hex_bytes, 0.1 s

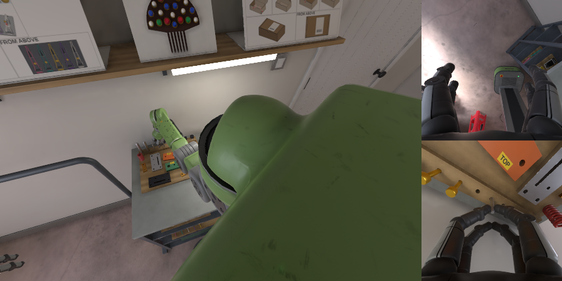R -310 758 611, -24 96 17, -60 0 -80, 3, tips 18 -8 147, 18 11 147, -18 5 146, -18 -6 146. L -627 594 -55, 0 100 0, 48 0 88, 126, tips 18 74 147, 18 -74 147, -18 -74 147, -18 74 147. Base. Head -61 51. Camera 1648, 0 78 63, 100 0 0

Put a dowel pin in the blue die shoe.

7EF8007C5800800800FFF800800800800800800800800800800800800800800800800800800000800800800800800800800800800800800800800800800800800
